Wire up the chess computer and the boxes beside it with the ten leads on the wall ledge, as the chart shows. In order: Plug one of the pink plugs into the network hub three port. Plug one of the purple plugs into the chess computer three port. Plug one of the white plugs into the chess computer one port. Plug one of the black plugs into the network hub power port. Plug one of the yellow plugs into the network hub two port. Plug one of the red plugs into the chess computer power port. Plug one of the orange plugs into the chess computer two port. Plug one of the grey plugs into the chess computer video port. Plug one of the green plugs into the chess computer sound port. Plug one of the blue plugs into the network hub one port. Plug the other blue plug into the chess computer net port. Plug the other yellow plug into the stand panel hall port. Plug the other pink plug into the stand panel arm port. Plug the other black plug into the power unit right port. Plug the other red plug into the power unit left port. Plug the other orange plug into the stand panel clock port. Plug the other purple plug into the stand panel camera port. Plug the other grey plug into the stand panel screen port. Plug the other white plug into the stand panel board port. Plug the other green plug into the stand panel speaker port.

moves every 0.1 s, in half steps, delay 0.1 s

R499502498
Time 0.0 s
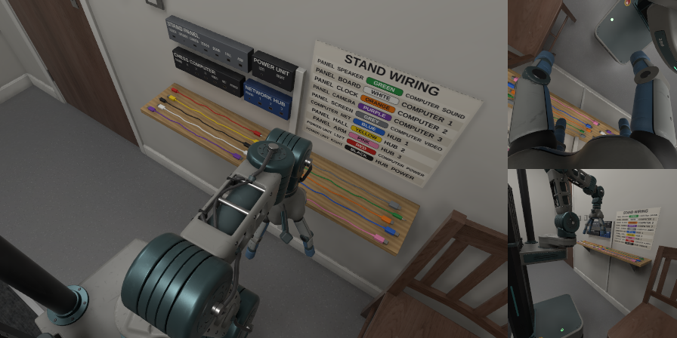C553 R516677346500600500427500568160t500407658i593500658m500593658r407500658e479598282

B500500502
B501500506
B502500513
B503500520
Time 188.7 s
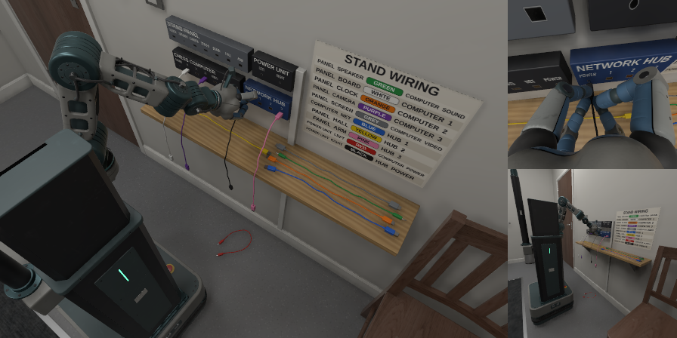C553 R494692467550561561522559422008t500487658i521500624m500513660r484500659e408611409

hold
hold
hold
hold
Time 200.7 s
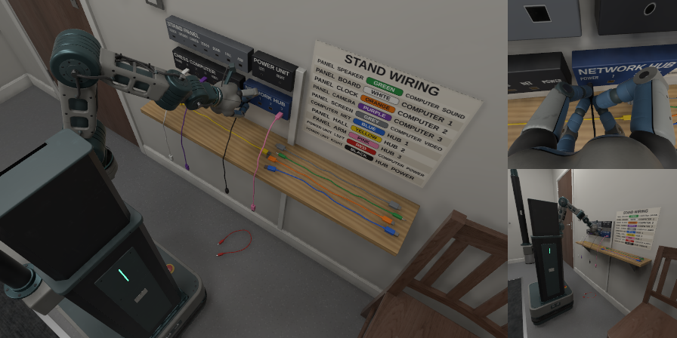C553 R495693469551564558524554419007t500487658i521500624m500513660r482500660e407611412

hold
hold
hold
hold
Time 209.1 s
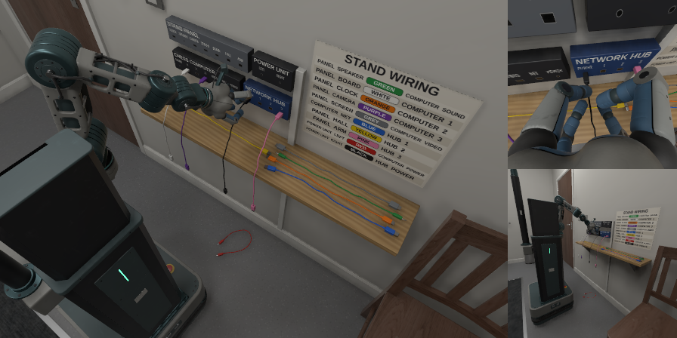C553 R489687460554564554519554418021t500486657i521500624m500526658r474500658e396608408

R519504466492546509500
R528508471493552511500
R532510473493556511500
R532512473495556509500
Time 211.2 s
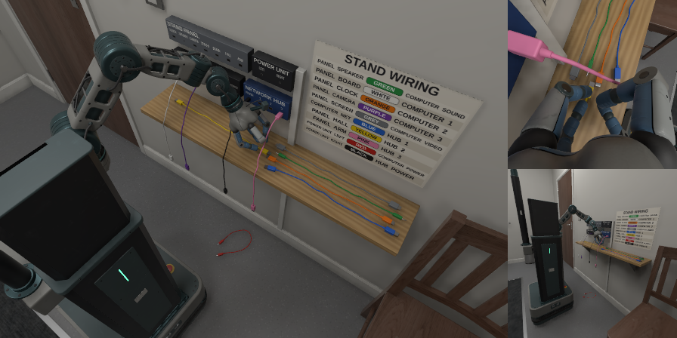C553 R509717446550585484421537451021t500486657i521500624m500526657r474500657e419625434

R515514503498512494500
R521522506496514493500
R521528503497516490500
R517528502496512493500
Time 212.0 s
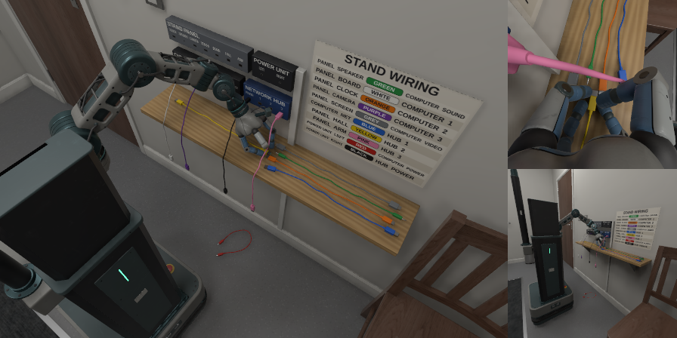C553 R514725446553581475418541460021t500486657i521500624m500526657r474500657e425635441

Rr499500501
R500506500m500502501r498500501
Rm500503502r496500502
Rm500505503r494500503
Rr493500503
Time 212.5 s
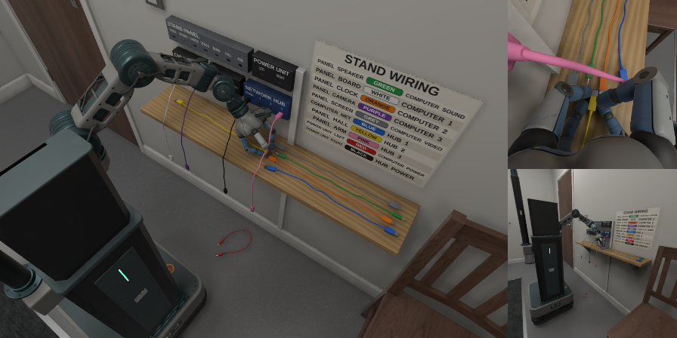C553 R514725446553581475418541460020t500486657i521500624m500525657r475500657e425635441

Rm500494501r506500501
Rm500486494r514500494
Rm500487494r513500494
Rm499492495r508501495
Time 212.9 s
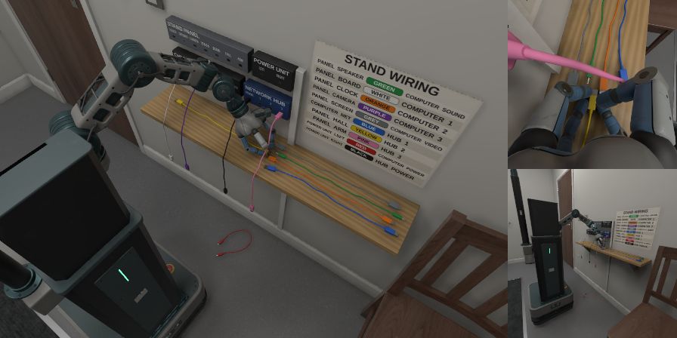C553 R514726447553581475418541460015t500486657i521500624m500521657r479500657e425635441

R499502498m499493496r507501496
Rm499493496r507501497
Rm499493497r507501497
Rr507501497
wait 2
R500496500
R502488499
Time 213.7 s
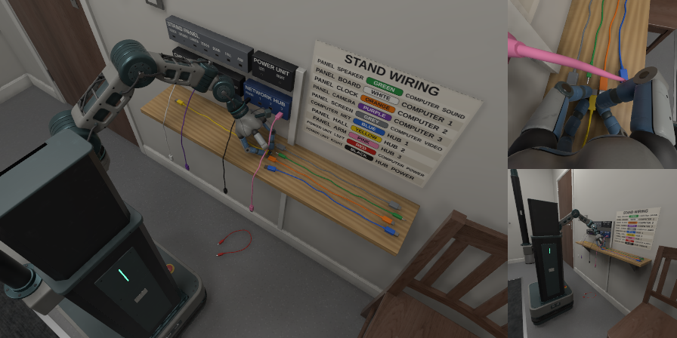C553 R514726446553581475418541460016t500486657i521500624m500521656r479500656e425635441

R506480492
R512476483502504499500
R521484469502506499500
R529494460500506500500
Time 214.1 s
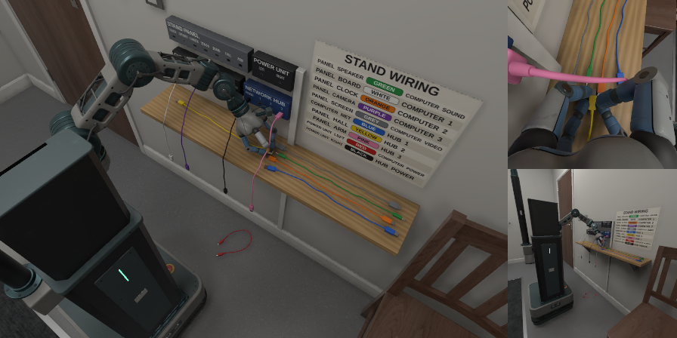C553 R515722445553581475418542460016t500486657i521500624m500521656r479500656e425633440

R523504465500506500500
R513510478500504500500
R505512493
R503510497
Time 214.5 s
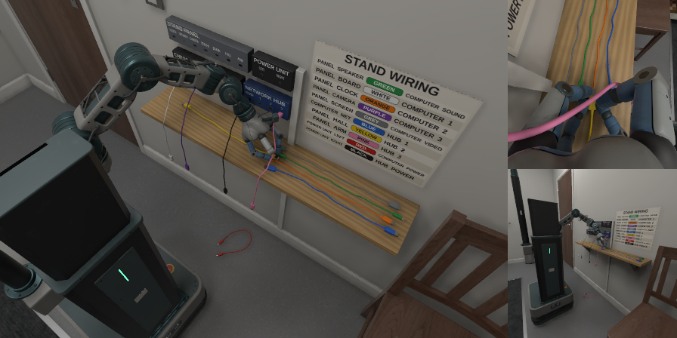C553 R520723438552581473417542464016t500486657i521500624m500521656r479500656e429635437

hold
hold
hold
Rm500506499r494500499
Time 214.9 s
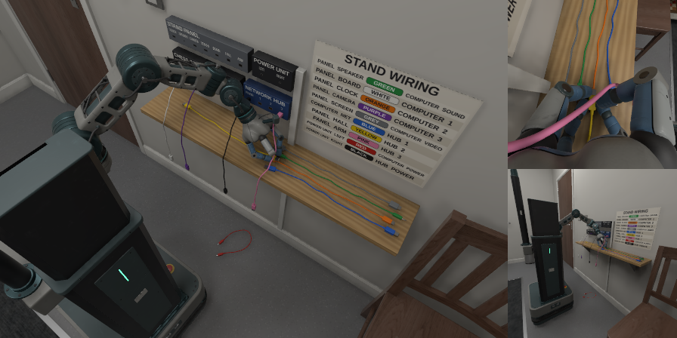C553 R520724438552581473417542464016t500486657i521500624m500521656r479500656e429635437

hold
Rm500506499r494500499
Rm500506500r494500500
Rm500502501r498500502
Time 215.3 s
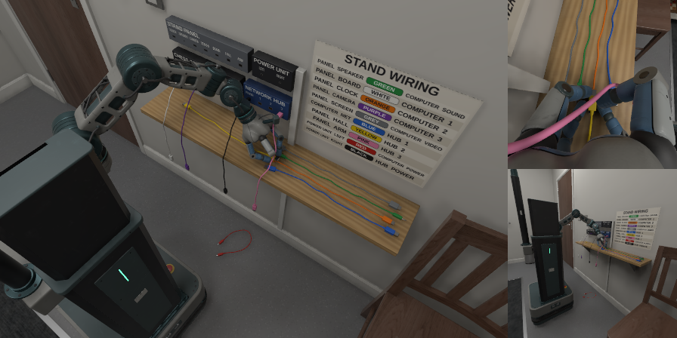C553 R520724438552581473417542464021t500486657i521500624m500527655r474500655e429635437

Rm500500502r501500502
Rm500498502
Rr502500501
hold
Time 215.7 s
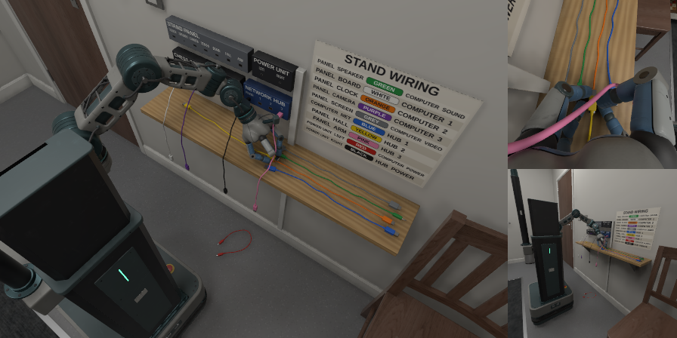C553 R520724438552581473417542464023t500486657i521500624m500528657r473500657e429635437

hold
hold
hold
R497500503499500498500
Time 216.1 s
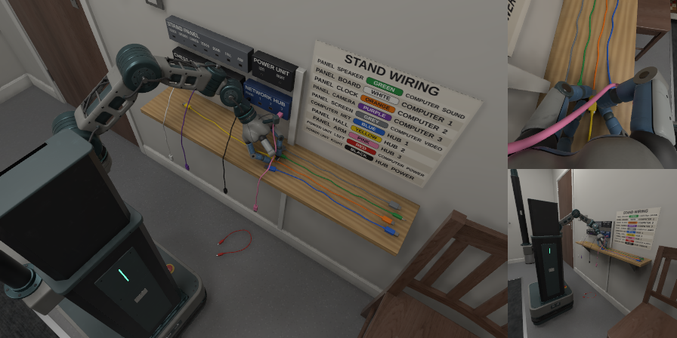C553 R520724438552581473417542464021t500486657i521500624m500527657r474500657e429635437

R491502505498500494500
R486502509494500490500
R485502510494500487500
R483502511493500485500
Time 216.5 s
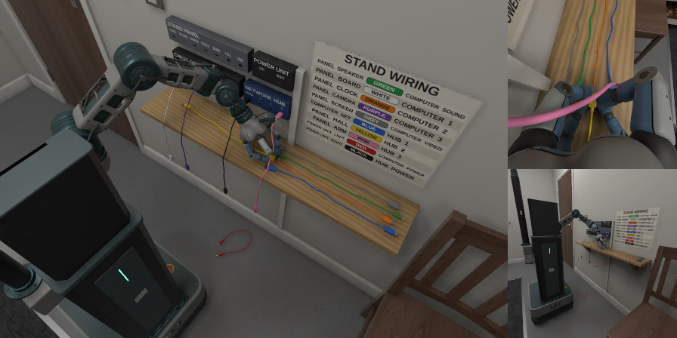C553 R518724439557576470419546462021t500486657i521500624m500527657r474500657e426635440

R481502508493500485500e469514528
R484500508494500490500e469518526
R487500506495500494500e477514516
hold
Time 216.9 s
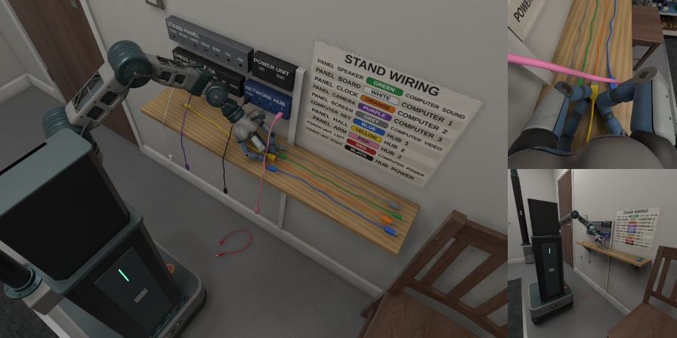C553 R515724441563571467423550460021t500486657i521500624m500527657r474500657e421637444

R500500500499500498500
hold
R498500501
Rm500493500r506500500
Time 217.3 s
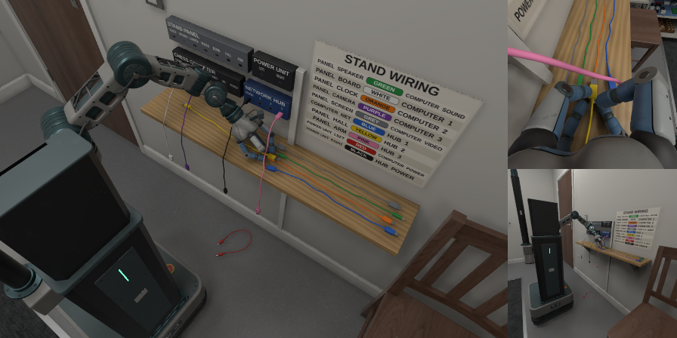C553 R515724441564570467424550460021t500486657i521500624m500527657r474500657e420638445

Rm500494501r506500501
Rm500494500r506500501
Rm500496500r504500500
hold
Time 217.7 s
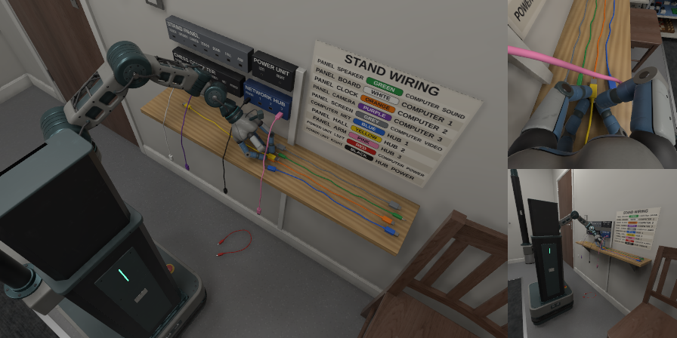C553 R515724441564570467424550460015t500486657i521500624m500520658r480500658e420638445

Rm500498500
Rr501500500
hold
hold
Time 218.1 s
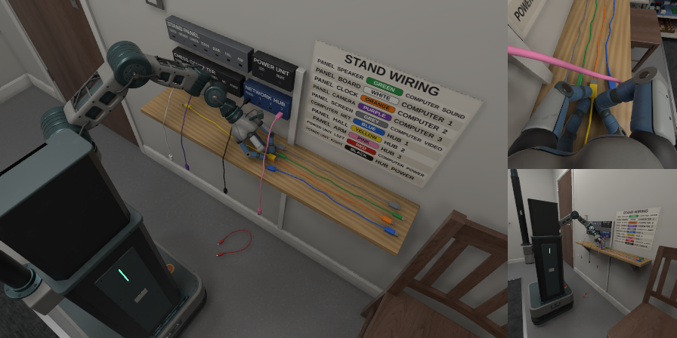C553 R515724441564570467424550460013t500486657i521500624m500518658r482500658e420638445

hold
R500502500
R501506502
hold
hold
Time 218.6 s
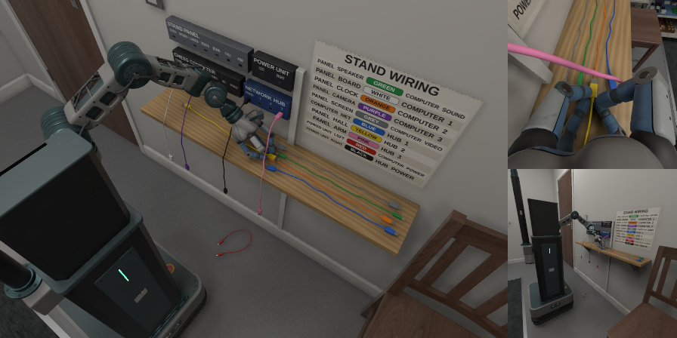C553 R515725441564570467424550460013t500486657i521500624m500518658r482500658e420639445

hold
Rm500494500r506500500
hold
Rm500494500r507500499
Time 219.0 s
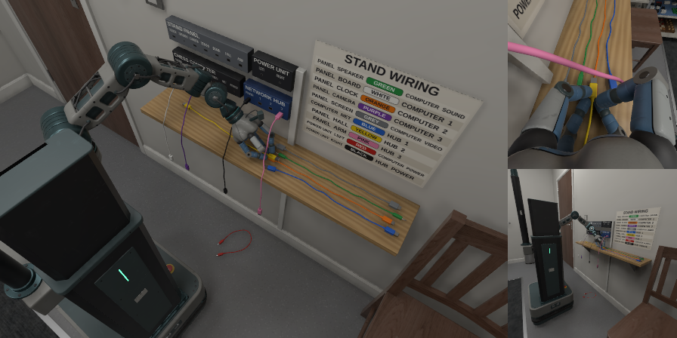C553 R515725441564570467424550460011t500486657i521500624m500516658r484500658e420639445

Rm500494500r507500499
Rm500493499r508500498
Rm500492498r509500497
hold
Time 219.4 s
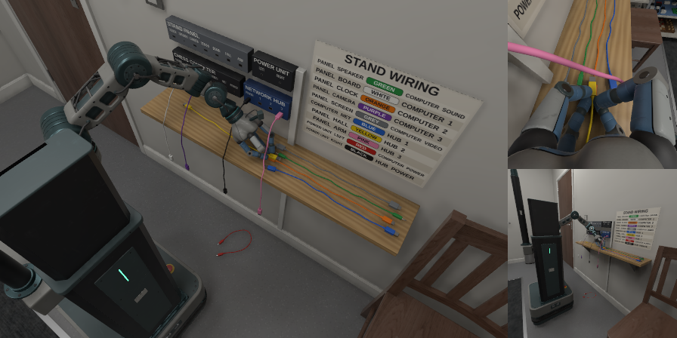C553 R515725441564570467424550460009t500486657i521500624m500514660r486500660e420639445

hold
hold
R499498498
R497494500
R490486501502498499500
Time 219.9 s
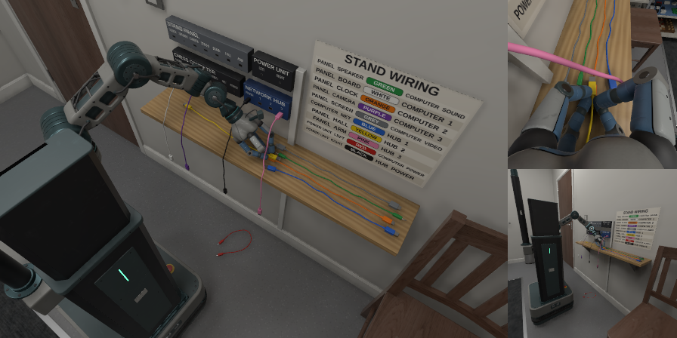C553 R514724441563570467424550460009t500486657i521500624m500514660r486500660e420638445

R484478503502492499500
R474470503500482500500
R467462504498474501500
R460450505500468500500
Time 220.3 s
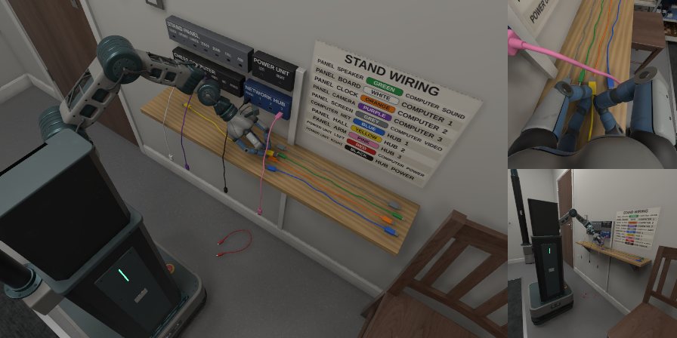C553 R510719442567569473428551453009t500486657i521500624m500514660r486500660e416633443

R458442506500462500500
R465430505500458500500
R477420504500458500500
R493406501500460500500
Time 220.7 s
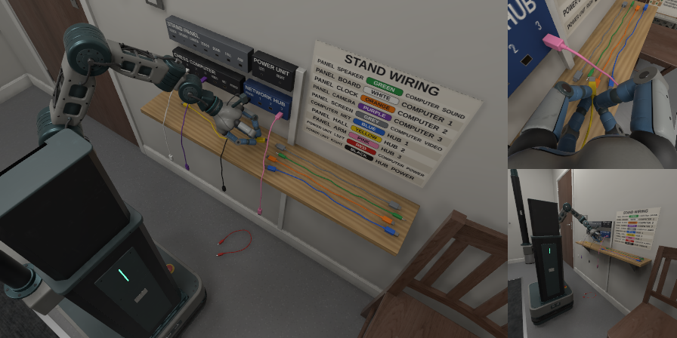C553 R502704444572569495447551432009t500486657i521500624m500514660r486500660e400617431

R507394499502462499500
R518384500502464496500
R523380499502464496500
R522378498502464493500
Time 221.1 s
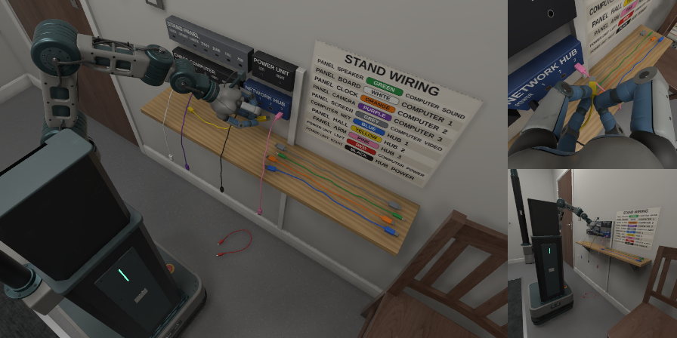C553 R504683445573567513466552422009t500486657i521500624m500514660r486500660e393611423

R517376496504464492500
R512374495507462489500
R509374495507458486500
R506380495508456485500
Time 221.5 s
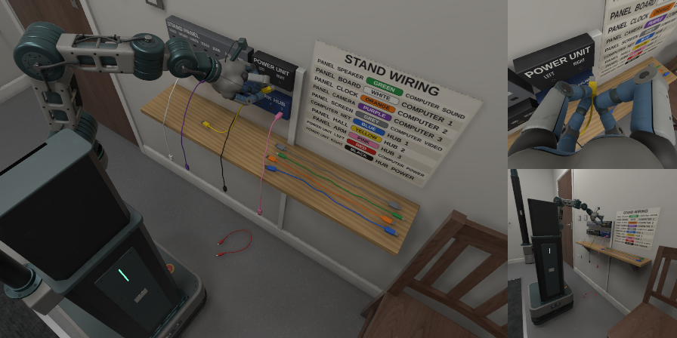C553 R507657445571561534492556418009t500486657i521500624m500514660r486500660e390608415

R503388495510454487500
R501406502511454488500
R501426507512456490500
R498452520512464493500
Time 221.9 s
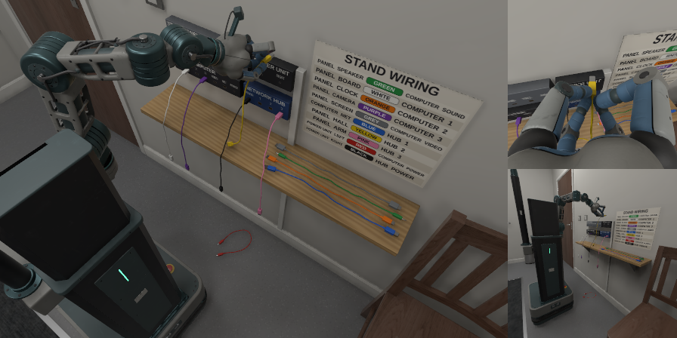C553 R507634446562552559523560423009t500486657i521500624m500514660r486500660e398608405

R498474525509472495500
R496488527507482496500
R498492523
R497480513502496499500
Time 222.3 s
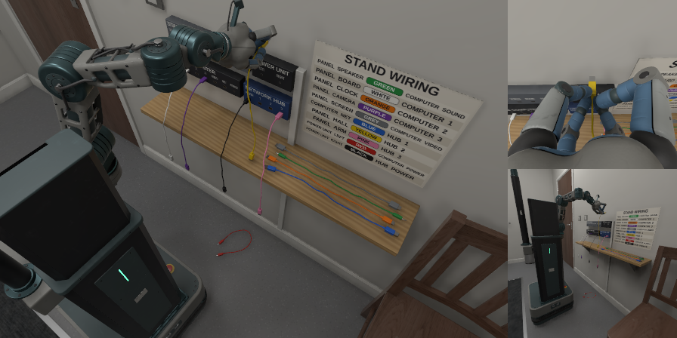C553 R506628452553546572538563432009t500486657i521500624m500514660r486500660e409610400

R497464500
R493464482
R484474474
R476486465
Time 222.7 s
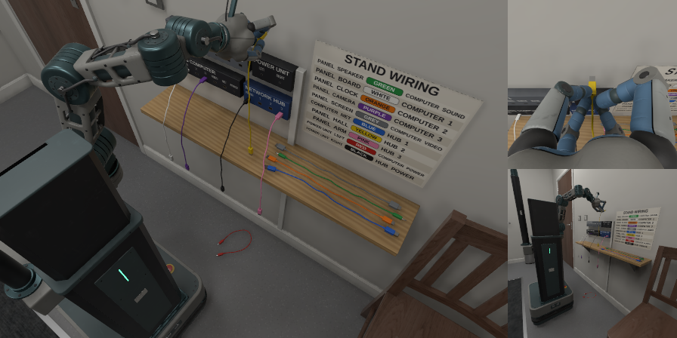C553 R504622450552546572539563432009t500486657i521500624m500514660r486500660e410610397

R473494458
R473500455
R471500456e476492478
R471500456e477492472
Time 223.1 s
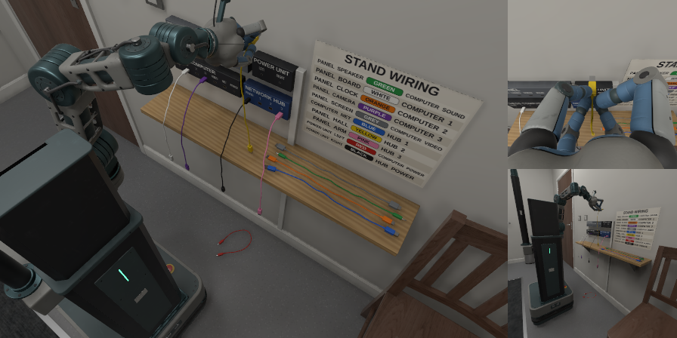C553 R498621441552545572539563433009t500486657i521500624m500514660r486500660e405608394

R472500453e477494472
R471500456e481496474
R473502458e482498476
R475514461e482500484
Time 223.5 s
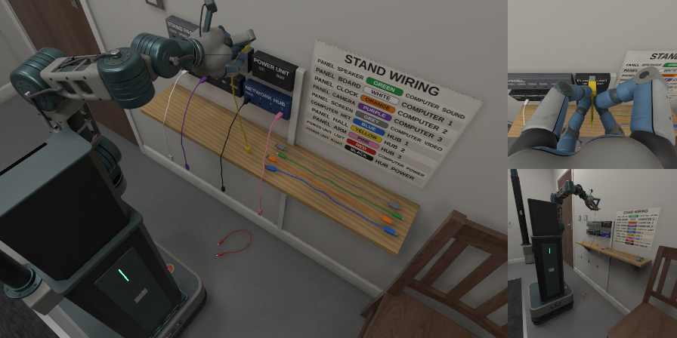C553 R492621431553545572539563433009t500486657i521500624m500514660r486500660e400607388

R479532468497498503500e484500493
R491558486495500504500e485500504
R505582506494500505500e486500512
R516604526490500506500e496500517
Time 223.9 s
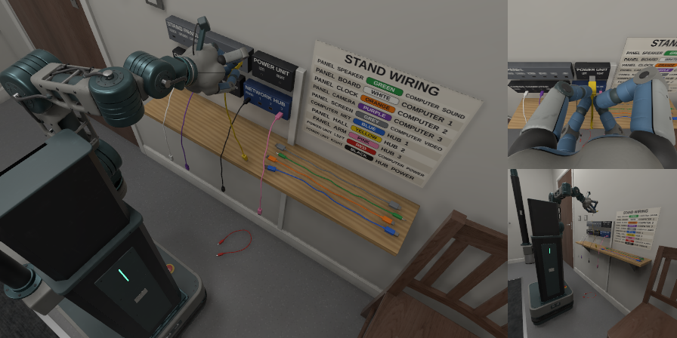C553 R489633428551548571538562431009t500486657i521500624m500514660r486500660e396607389

R522618536488500507500
R526624541488500507500
R529626541490500506500
R530626542490500506500
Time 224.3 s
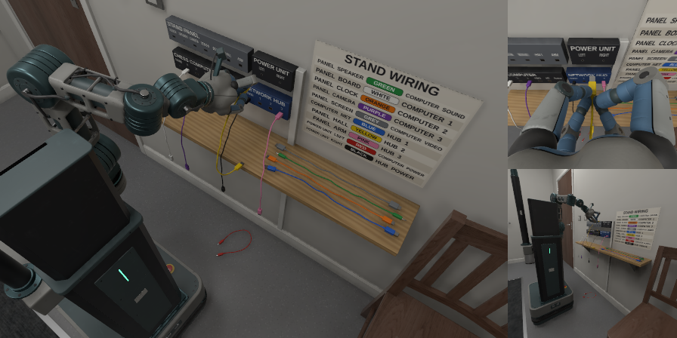C553 R495659436548555568535559427009t500486657i521500624m500514660r486500660e401607393

R530624542488502505500
R529616541488502505500
R529604541488502505500
R529580538493502504500
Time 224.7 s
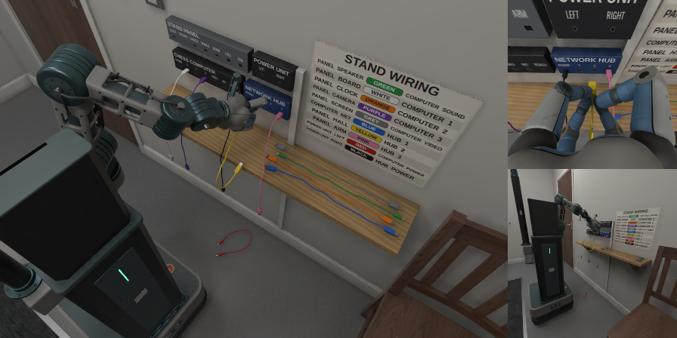C553 R501684444545562564533554423009t500486657i521500624m500514660r486500660e413610397

R529556535494500502500
R523530525
R517510517
R509500508
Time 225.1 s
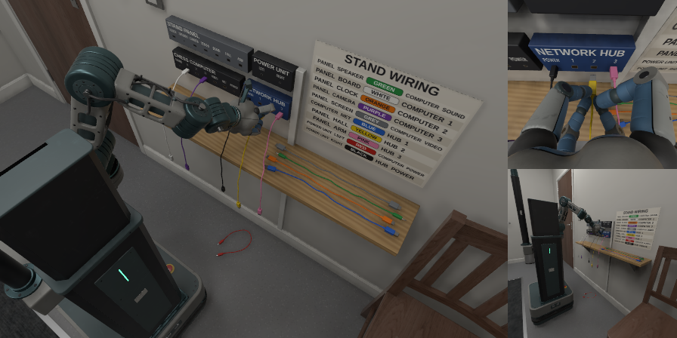C553 R506692450544565562533553422009t500486657i521500624m500514660r486500660e420613399

R506500501
Rt500501501
hold
hold
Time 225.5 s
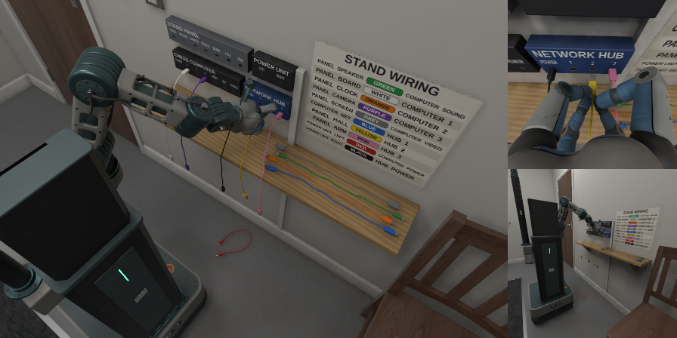C553 R507693450545565562533553422009t500486658i521500624m500514660r486500660e421614400

hold
hold
hold
hold
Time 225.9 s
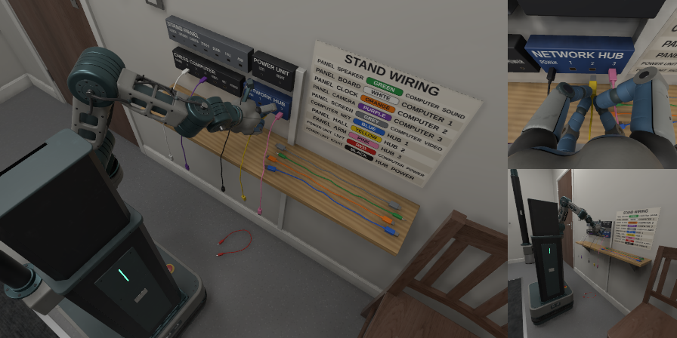C553 R507693450545565562532553422008t500487658i521500624m500514660r486500660e421614400

hold
hold
hold
hold
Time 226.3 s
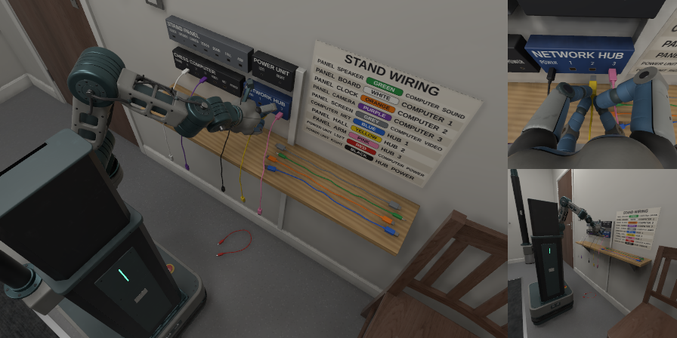C553 R507693450545565562532553422008t500487658i521500624m500514660r486500660e421614400

hold
hold
R501498502500500503500
R504498505501498507500
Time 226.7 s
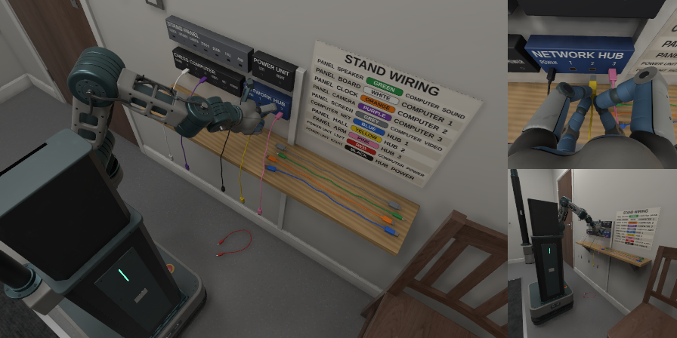C553 R507692450544565562532553421008t500487658i521500624m500514660r486500660e421614400

R508500509500496513500
R512502511499494514500
R512500514499494514500
R510500512500496513500
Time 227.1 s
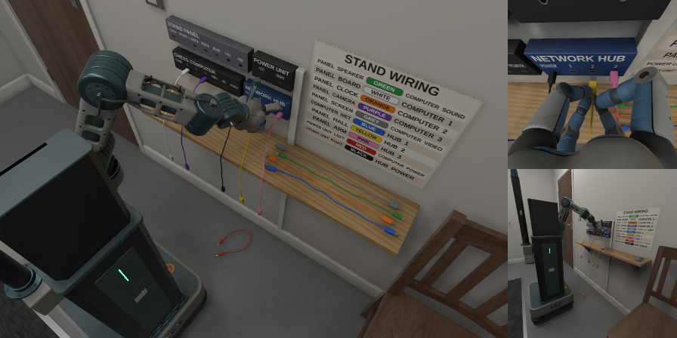C553 R509693453535569563530556422008t500487658i521500624m500514660r486500660e426616399

R508500509
R506500508501498502500
R505500509
R506500508
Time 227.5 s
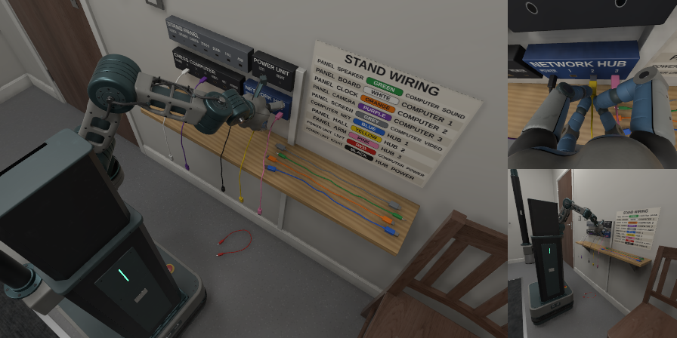C553 R510693454532570564529557423008t500487658i521500624m500514660r486500660e429618399

R506498508
R504498507
hold
hold
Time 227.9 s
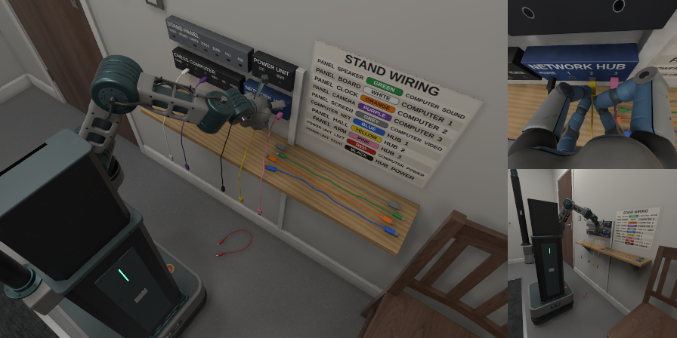C553 R511693455532570564529557423008t500487658i521500624m500514660r486500660e430618399

hold
R504500507
R505500512
R507500515
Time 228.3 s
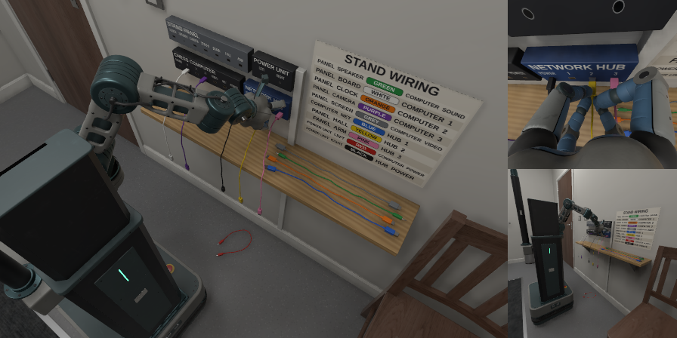C553 R511693455532570564529557423008t500487658i521500624m500514660r486500660e430619400

R507500515
R510500518
R509500521
R509500521t500499499
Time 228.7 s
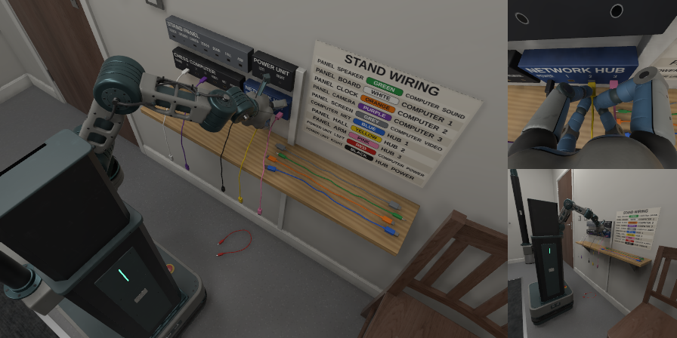C553 R513693456532570563528557423009t500487658i521500624m500515661r485500660e431619400

R508500522t500498498
R508500522t500497498
Rt500499499
R503500516t500500501
